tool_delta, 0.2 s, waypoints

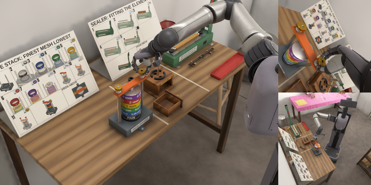R 14 816 1076, 1 100 6, -89 -1 46, 23, tips 13 20 104, 20 56 105, 5 56 106, -8 36 47. Base. Camera 1054, 0 65 76, 100 -1 0

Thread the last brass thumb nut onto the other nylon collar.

R500500500501499520485t501509498i500496499m500495499r500499501 B500500500
